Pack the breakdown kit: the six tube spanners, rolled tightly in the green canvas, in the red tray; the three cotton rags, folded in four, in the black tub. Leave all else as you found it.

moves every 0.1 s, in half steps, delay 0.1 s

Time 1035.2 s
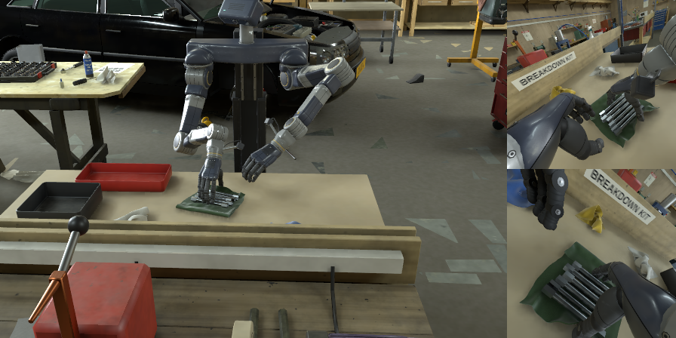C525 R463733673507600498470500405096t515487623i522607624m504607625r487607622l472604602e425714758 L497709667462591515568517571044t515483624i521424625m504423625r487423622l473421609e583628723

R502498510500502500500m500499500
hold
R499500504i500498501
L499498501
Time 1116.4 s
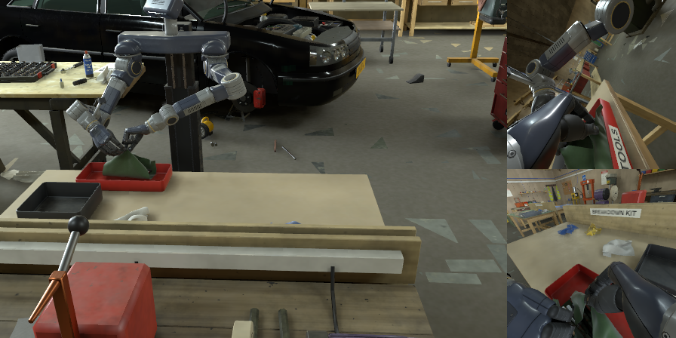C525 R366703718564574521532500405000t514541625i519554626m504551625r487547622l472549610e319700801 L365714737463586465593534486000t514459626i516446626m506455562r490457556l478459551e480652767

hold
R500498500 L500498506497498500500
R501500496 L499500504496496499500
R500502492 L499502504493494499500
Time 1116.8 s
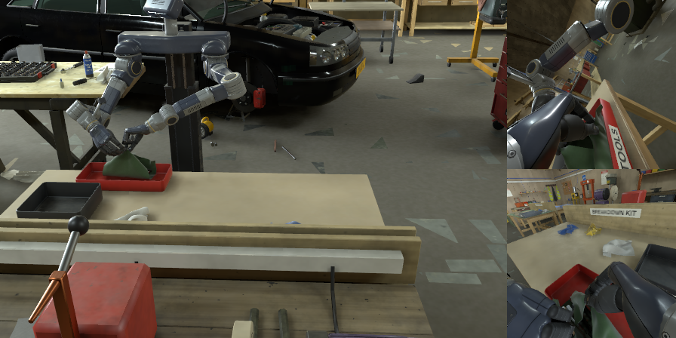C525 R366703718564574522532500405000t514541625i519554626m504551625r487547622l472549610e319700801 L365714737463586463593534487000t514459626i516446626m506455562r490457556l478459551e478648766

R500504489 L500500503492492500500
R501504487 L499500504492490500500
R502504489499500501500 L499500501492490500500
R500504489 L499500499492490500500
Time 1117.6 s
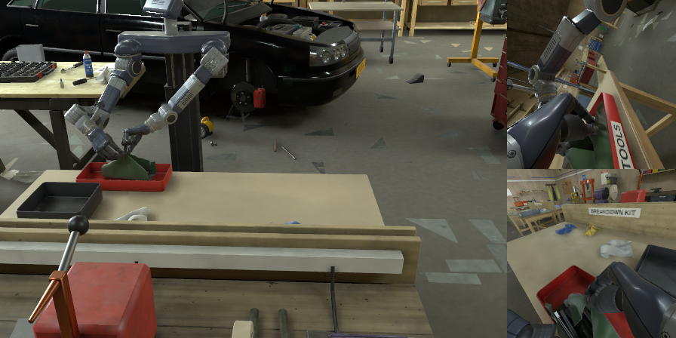C525 R365706712563574521532500405000t514541625i519554626m504551625r487547622l472549610e320697797 L365715736470581450594533496000t515459626i516446626m506455562r490457556l478459551e457624767

R501506484 L499500499496490499500
R499506486 L500500500499490499500
R501506487 L501500499499490499500e482496502
R501506487 L500500497496492499500
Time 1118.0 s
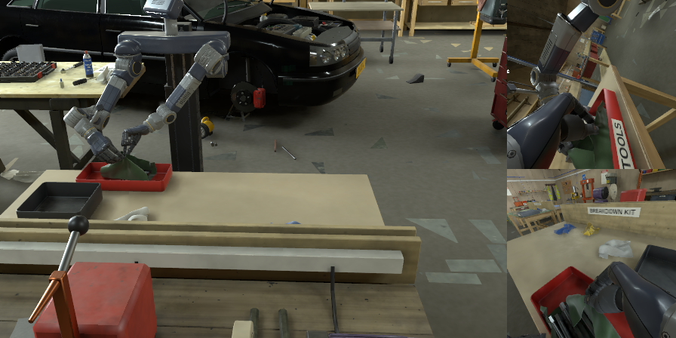C525 R365708708563574521532500405000t514541625i519554626m504551625r487547622l472549610e321695795 L365715735475580446595532503000t515459626i516446626m506455562r490457556l478459551e452622768

R501504484 L500500497496492499500e486502501
R501504484 L501500499496490499500
R502506489 L500500500497490500500e490504499
R501504493 L500498500499494499500
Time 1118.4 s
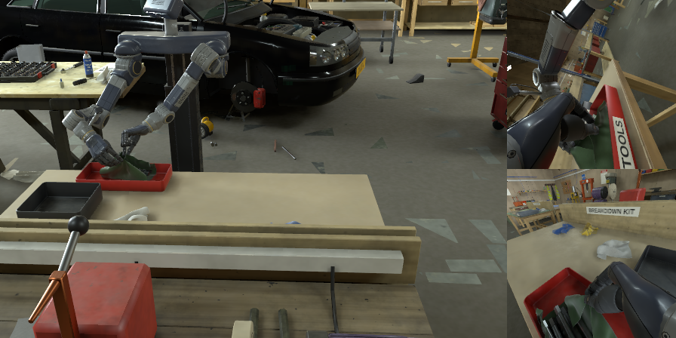C525 R365709704563574521532500405000t514541625i519554626m504551625r487547622l472549610e322693792 L365715734479579442595531508000t514459626i516446626m506455562r490457556l478459551e449622768

R501500496 L501500501499496499500e504510496
R501498499 Le504508496
hold
hold
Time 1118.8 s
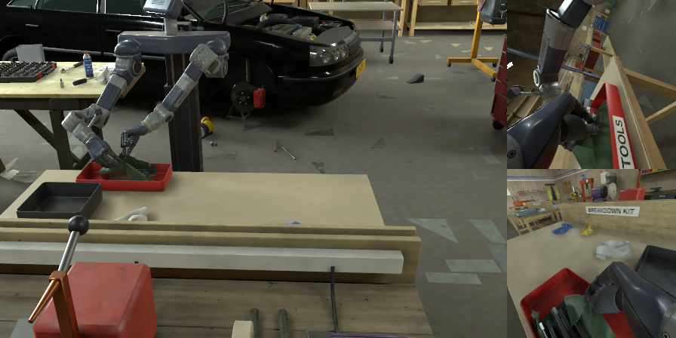C525 R365710703563574521532500405000t514541625i519554626m504551625r487547622l472549610e322692792 L365716733481579441595531511000t514459626i516446626m506455562r490457556l478459551e449622768

hold
hold
hold
hold
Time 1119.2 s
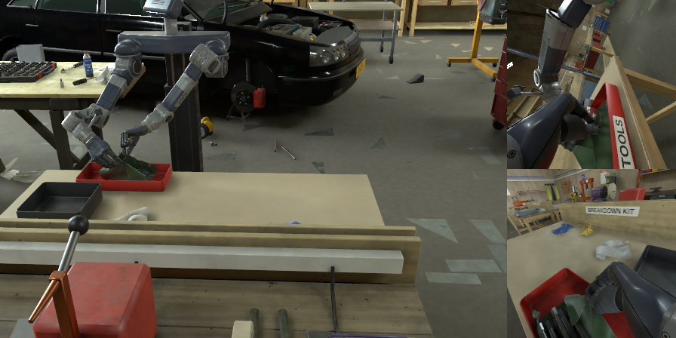C525 R365710703563574521532500405000t514541625i519554626m504551625r487547622l472549610e322692792 L365716733481579441595531511000t514459626i516446626m506455562r490457556l478459551e449622768

hold
hold
Le517516494
Le539534487
Le550550484
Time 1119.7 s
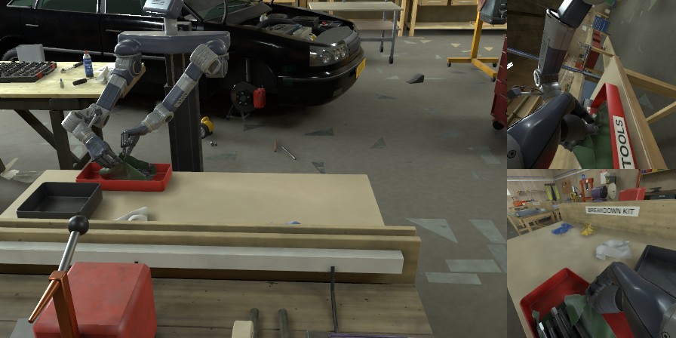C525 R365710703563574521532500405000t514541625i519554626m504551625r487547622l472549610e322692792 L365716733481579441595531511000t514459626i516446626m506455562r490457556l478459551e453625767

Le555556485
Le552562488
Le548564492
Le547566497
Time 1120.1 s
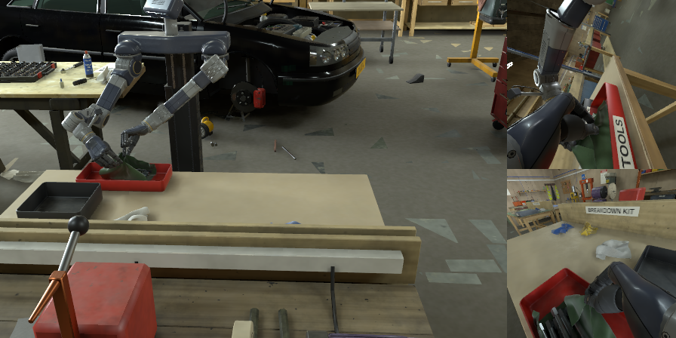C525 R365710703563574521532500405000t514541625i519554626m504551625r487547622l472549610e322692792 L365716733481579441595531511000t514459626i516446626m506455562r490457556l478459551e464638764

Le541568500
Le540570504
Le531572507
Le530574512
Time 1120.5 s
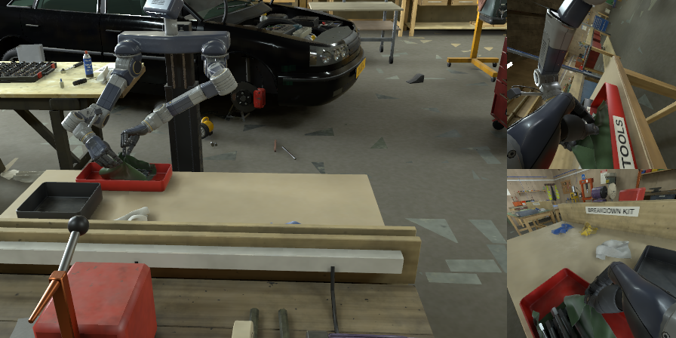C525 R365710703563574521532500405000t514541625i519554626m504551625r487547622l472549610e322692792 L365715733481579442595531511000t514459626i516446626m506455562r490457556l478459551e472653765

Le526578516
Le519580520
Le514578524
Le510580528
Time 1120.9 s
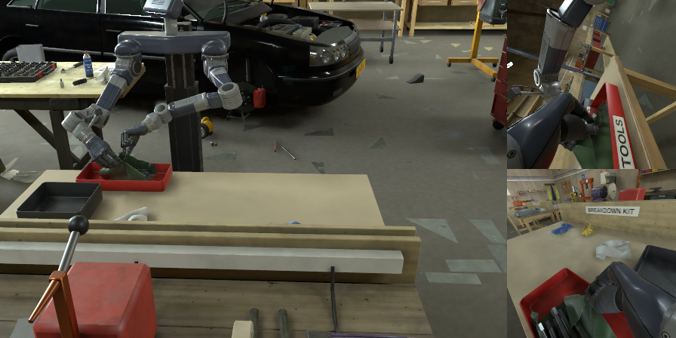C525 R365710703563574521532500405000t514541625i519554626m504551625r487547622l472549610e322692792 L365715733481579442595531511000t514459626i516446626m506455562r490457556l478459551e477669769

Le504576531
hold
Le499514507
hold
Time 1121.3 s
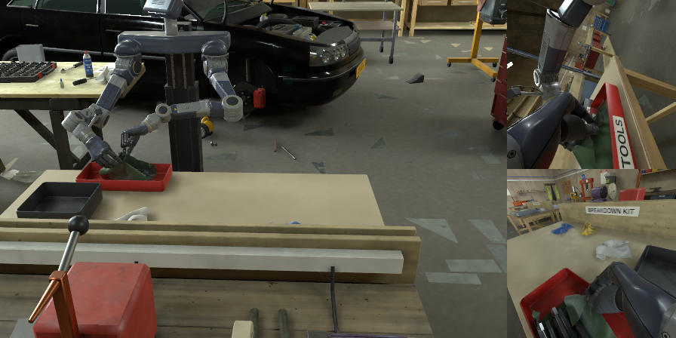C525 R365710703563574521532500405000t514541625i519554626m504551625r487547622l472549610e322692792 L365715733481579441595531511000t514459626i516446626m506455562r490457556l478459551e477680773

hold
hold
hold
R501498501 L500498500504494501500
L500496497509490502500
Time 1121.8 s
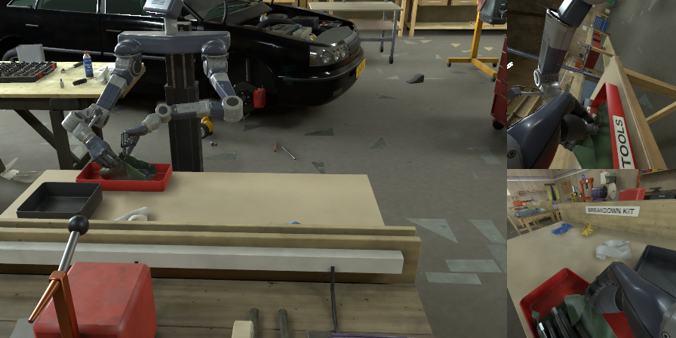C525 R365710703563574521532500405000t514541625i519554626m504551625r487547622l472549610e322692792 L365715733481579442594531512000t514459626i516446626m506455562r490457556l478459551e477680774

R500500500 L501496493512484505500
R501500499 L501496490513480507500
R503500500 L501496490514480505500
R503500500 L501496490514480505500
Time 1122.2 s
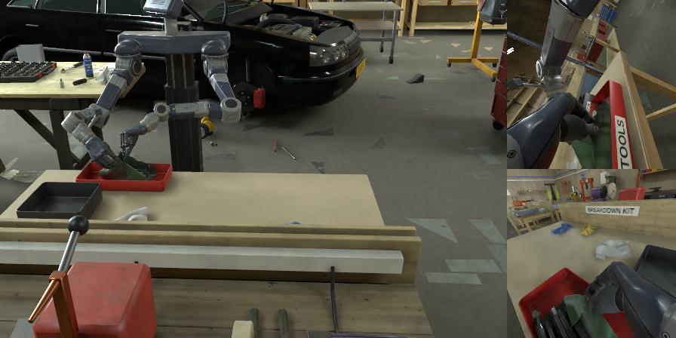C525 R365710702563574521532500405000t514541625i519554626m504551625r487547622l472549610e322692791 L365715731485584447591532526000t514459626i516446626m506455562r490457556l478459551e474683774

R501502499 L498496490514480505500
R501500499 L500498489514480505500
R501500499 L501498490514480505500
L502498491513478507500
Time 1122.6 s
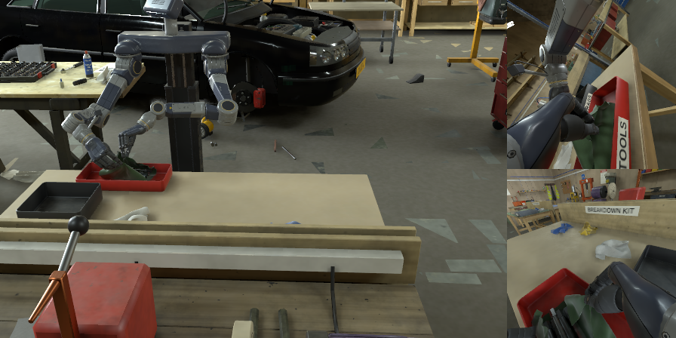C525 R365711702563574521532500405000t514541625i519554626m504551625r487547622l472549610e323691791 L365715729490589455584532543000t515459626i516446626m506455562r490457556l478459551e470685774

R503500500 L501500490513480509500
R501500499 L502500489513482512500
R501500499 L504502490512482514500
R501500499 L504502490510480512500e493512505
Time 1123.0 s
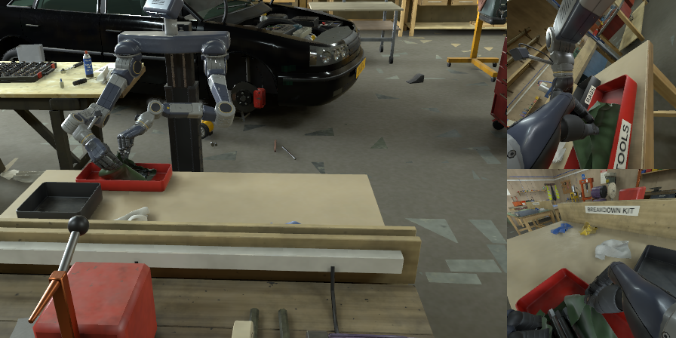C525 R365711701563574521532500405000t514541625i519554626m504551625r487547622l472549610e323691790 L365716726489592463574532559000t514459626i516446626m506455562r490457556l478459551e467688775

L502502491510480512500e492510503
R500500500 L504502490512482514500
R500500500 L504504490512482514500
R501500499 L504504490512482514500
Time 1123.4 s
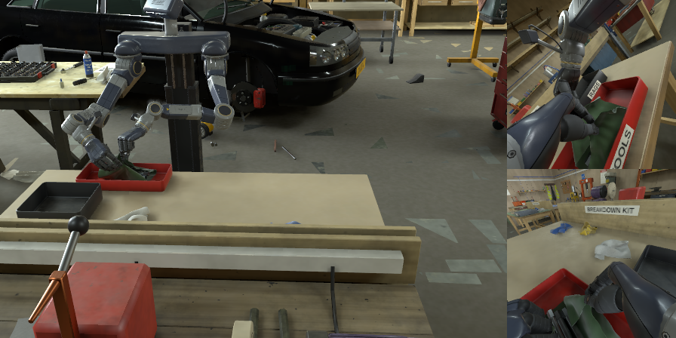C525 R365712700563574521532500405000t514541625i519554626m504551625r487547622l472549610e323691790 L365717724484594470562533571000t514459626i516446626m506455562r490457556l478459551e465691777

R503500500 L502506491512482514500
R501502501 L502506491512480514500
R501502501 L504508493511482515500
R501500499 L505508491508482515500t505463482
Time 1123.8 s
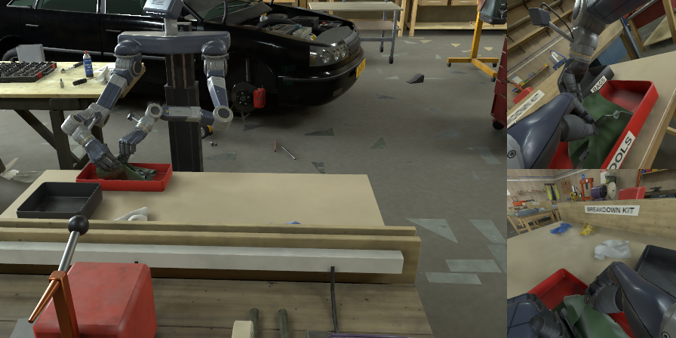C525 R365712700563574521532500405000t514541625i519554626m504551625r487547622l472549610e323691789 L365718722478595476547531582000t514459626i516446626m506455562r490457556l478459551e464694779

L505510491506482517500
R501500501 L504512493505482518500
R501500501 L504514493505482518500
R501500501 L505512494505484518500
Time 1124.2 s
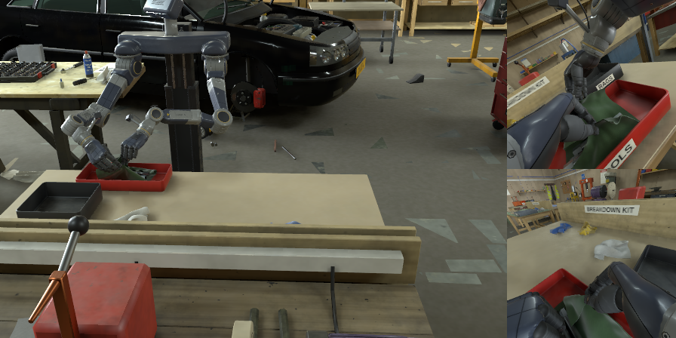C525 R365713699563574521532500405000t514541625i519554626m504551625r487547622l472549610e323690789 L366721720469592478531532589000t514459626i516446626m506455562r490457556l478459551e463699783

L505512494505484518500
R501500501 L505512494505484515500e498512511
L503508497503488511500e497506506
R501498501 L503504497502492507500e497504506
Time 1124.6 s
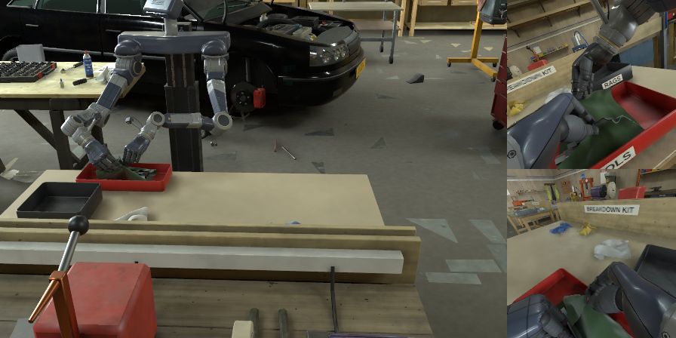C525 R365713699563574521532500405000t514541625i519554626m504551625r487547622l472549610e324690789 L366724718461589477517531593000t514459626i516446626m506455562r490457556l478459551e462703786

L503502500502496504500
hold
hold
hold
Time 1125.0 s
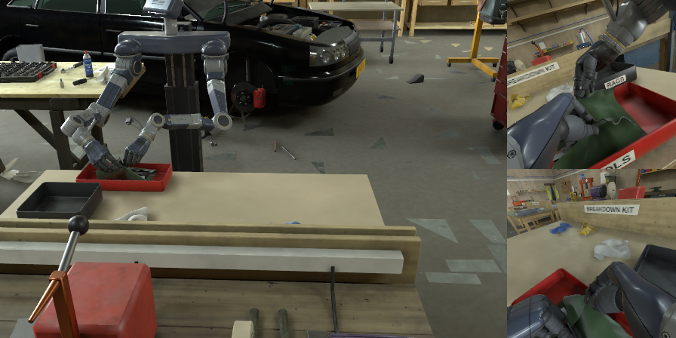C525 R365713699563574521532500405000t514541625i519554626m504551625r487547622l472549610e324690789 L366724718459588477513531594000t514459626i516446626m506455562r490457556l478459551e462703787

hold
hold
L501498499500502500500t504468486i506530485m500500502r500501501l500500501
Lt502487494i502513494m500501506l500500503
L501498499t502504498i500497499m500501507r500502505l501502507
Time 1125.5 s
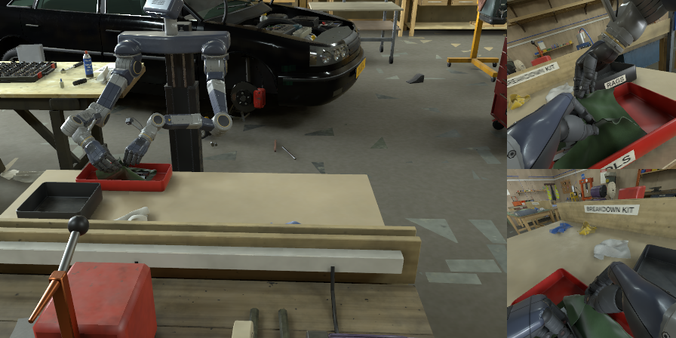C525 R365713699563574521532500405000t514541625i519554626m504551625r487547622l472549610e324690789 L366724718459588478514531594000t514459626i516446626m506455564r490457556l478459552e462703787

L501498499t501508499i499493499m500500506r500502509l500502504
L501498499t501509499i499492499m500500503l500501502
Li499494500m500500502l500500502
Lt500502500i500498500m500500502
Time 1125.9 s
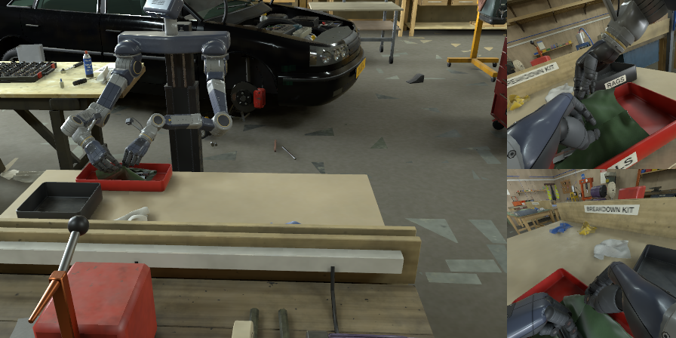C525 R365713699563574521532500405000t514541625i519554626m504551625r487547622l472549610e324690789 L366724717459588478514531594004t515467624i516439625m507456571r490460565l478460557e462702786

Lm500500502r500500501
Lm500500502l501500501
L501498501
hold
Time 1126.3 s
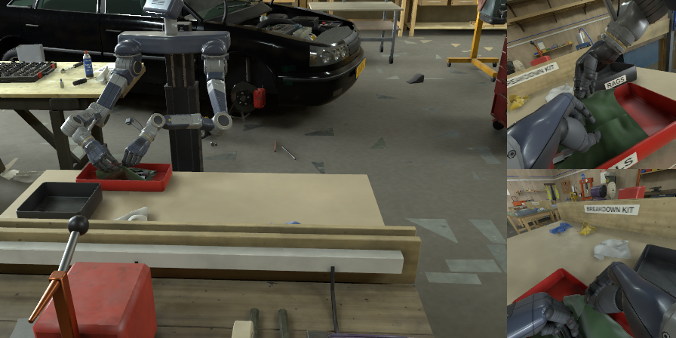C525 R365713699563574521532500405000t514541625i519554626m504551625r487547622l472549610e324690789 L366724717459588477514531594006t515468624i516438625m507456573r490460566l479460559e462702786

Lm500500501
hold
hold
hold
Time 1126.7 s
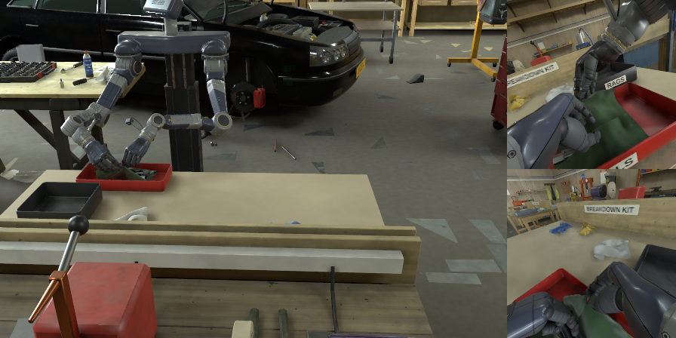C525 R365713699563574521532500405000t514541625i519554626m504551625r487547622l472549610e324690789 L366724717459588477514531594006t515468624i516438625m507456574r490460566l479460559e462702786

R501500499 L500490503
R501502496 L502482504503500500500
R503506494499498499500 L500476506504500498500
R501508493 L500474508504500498500
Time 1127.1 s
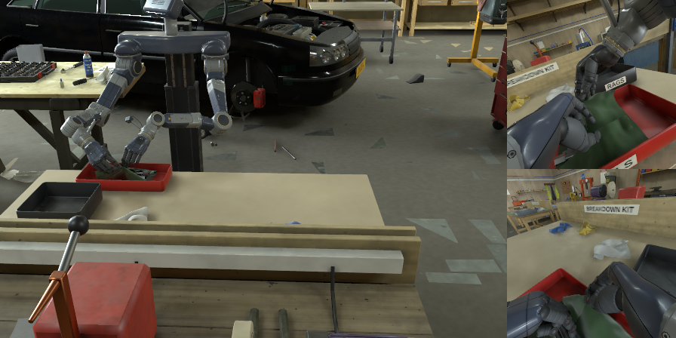C525 R365714698564574521532500405000t514541625i519554626m504551625r487547622l472549610e324689788 L366721717459589479514529595006t515468624i516438625m507456574r490460566l479460559e462701785

R501506493 L499476516506500500500
R501504496 L498478520504500501500
R501504496 L498482523504500501500
R501506496 L497484524504500501500
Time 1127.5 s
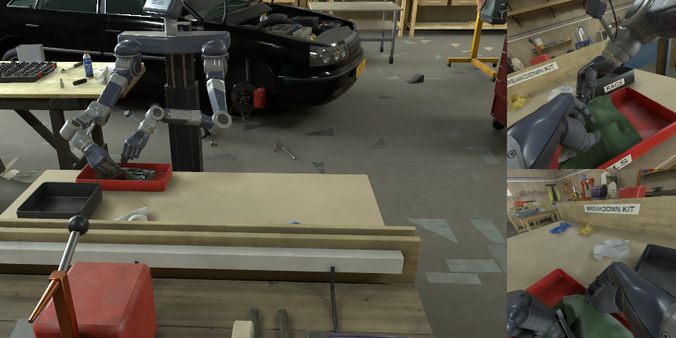C525 R364716696564574521533499405000t514541625i519554626m504551625r487547622l472549610e325687786 L366717721459589482514526596006t515468624i516438625m507456574r490460566l479460559e461700784

R501504496 L495484526506500503500
R501504496 L495484526506502503500
R500504497 L497486524504502501500
R501506499 L498488523503500500500
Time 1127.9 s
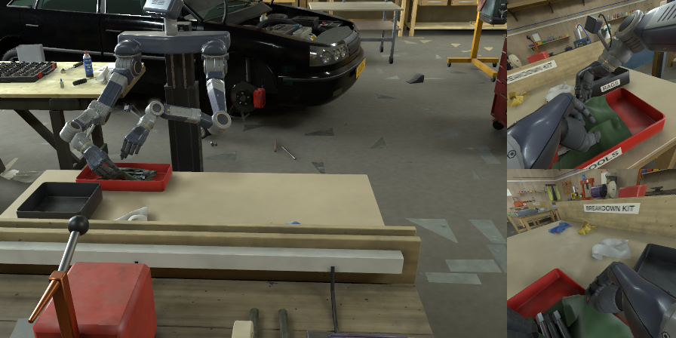C525 R364717694564574521533499405000t514541625i519554626m504551625r487547622l472549610e326686785 L364713726457589486515522596006t515468624i516438625m507456574r490460566l479460559e461700784

R501502499 L498490517503500500500
R503500500 L499492513501500501500
hold
hold
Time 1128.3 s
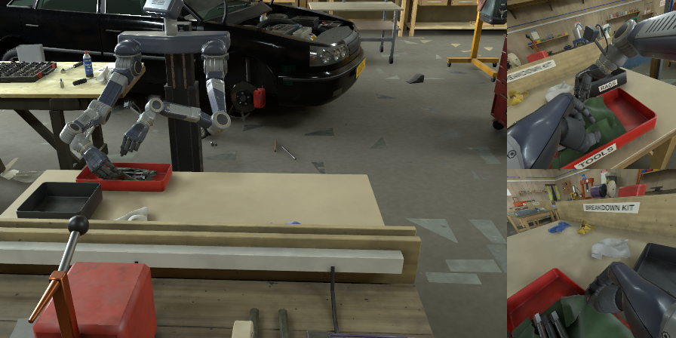C525 R364718694564574521532499405000t514541625i519554626m504551625r487547622l472549610e327685784 L364712729457589487514521597006t515468624i516438625m507456574r490460566l479460559e460701785

hold
hold
hold
hold
hold
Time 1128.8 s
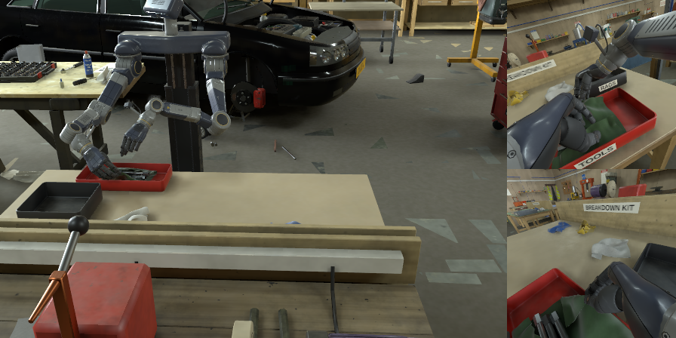C525 R364718694564574521532499405000t514541625i519554626m504551625r487547622l472549610e327685784 L364712729457589487514521597006t515468624i516438625m507456574r490460566l479460559e460701785

hold
hold
hold
hold
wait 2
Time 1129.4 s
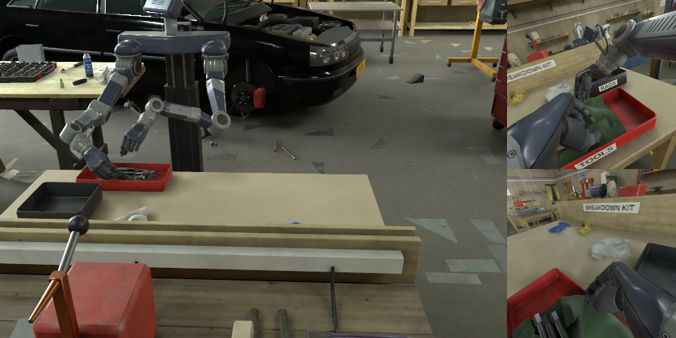C525 R364718694564574521532499405000t514541625i519554626m504551625r487547622l472549610e327685784 L364712729457589487514521597006t515468624i516438625m507456574r490460566l479460559e460701785

hold
hold
hold
hold
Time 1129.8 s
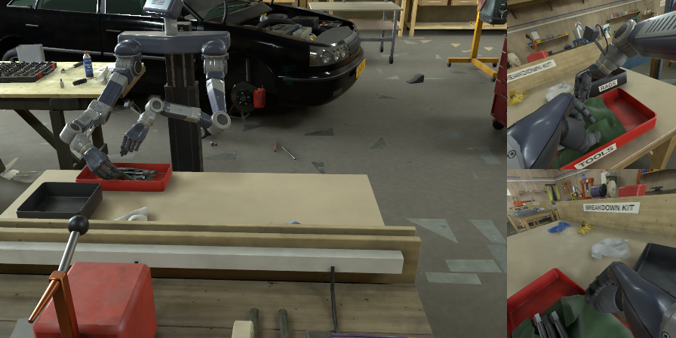C525 R364718694564574521532499405000t514541625i519554626m504551625r487547622l472549610e327685784 L364712729457589487514521597006t515468624i516438625m507456574r490460566l479460559e460701785

hold
R502494507 L504500504497500500500e507498498
R502490513 L507500507492500500500
R502484515 L510500509486500501500
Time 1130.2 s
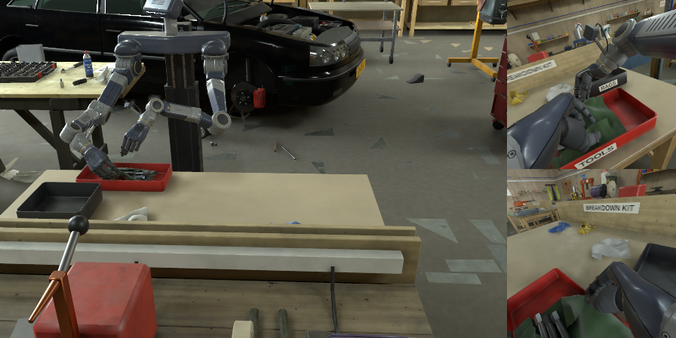C525 R365717695564574521532499405000t514541625i519554626m504551625r487547622l472549610e326686785 L365712729457589484514524596006t515468624i516438625m507456574r490460566l479460559e462701785

R502482518501500501500 L513500512486500501500
R501482520 L515500511484498499500
R502482521 L513502512483498501500
R501482520e486506512 L513504512483500501500
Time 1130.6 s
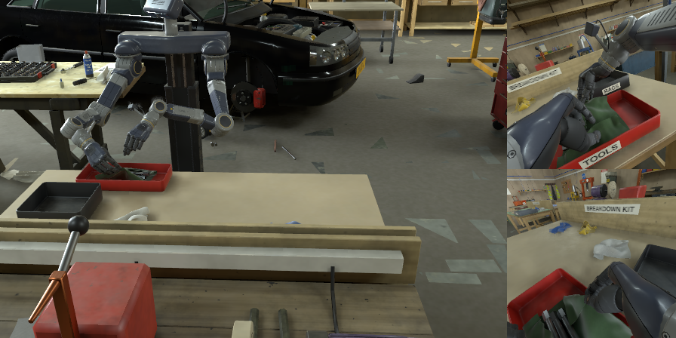C525 R365713698563574522532500405000t514541625i519554626m504551625r487547622l472549610e324689788 L367713731457586473514535593006t515468624i516438625m507456574r490460566l479460559e464705790

R502482518500502500500 L512504511483500501500
R504482520 L513504509483500501500
R502484521 L513504509483498501500
R502484521 L513506509482498499500
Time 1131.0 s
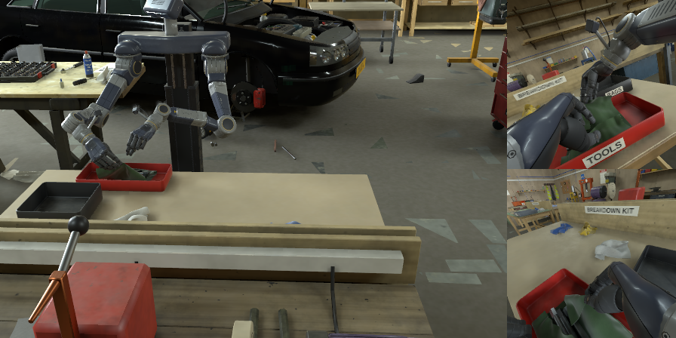C525 R365710702563574521531500405000t514541625i519554626m504551625r487547622l472549610e322692791 L370714732457582462513547587006t515468624i516438625m507456574r490460566l479460559e467710797

R502486521 L513508509480498501500
R502488521 L513508509482498502500e511516535
R504488520 L510506509483498501500
R502488515 L507504507487500499500
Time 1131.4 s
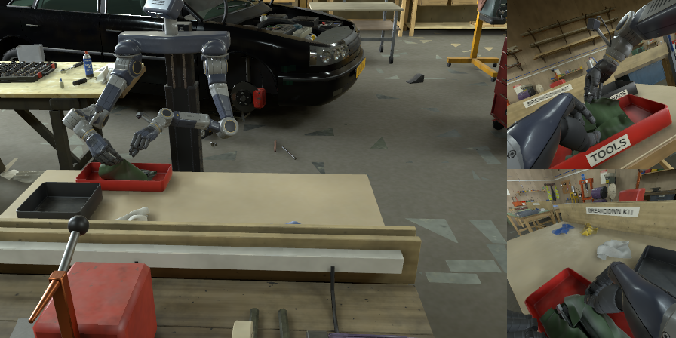C525 R365707706563574521531500405000t514541625i519554626m504551625r487547622l472549610e320694794 L372715733457576451512559580006t515468624i516438625m507456574r490460566l479460559e469714805

R502492510 L506504505493500499500
hold
R503498503 L501500501499500501500
hold
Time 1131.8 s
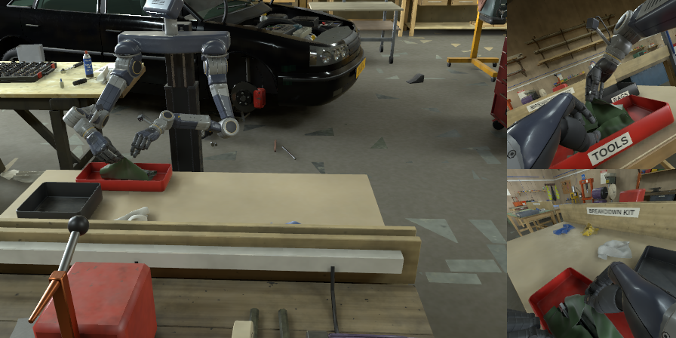C525 R365707707563574521531500405000t514541625i519554626m504551625r487547622l472549610e320694794 L373715734457574448512561578006t515468624i516438625m507456574r490460566l479460559e470715807

hold
hold
hold
hold
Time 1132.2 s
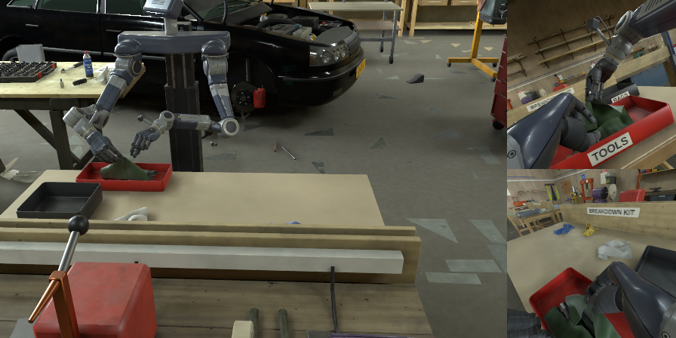C525 R365707707563574521532500405000t514541625i519554626m504551625r487547622l472549610e320694794 L373716734457574448512561578006t515468624i516438625m507456574r490460566l479460559e470715807

hold
hold
hold
hold
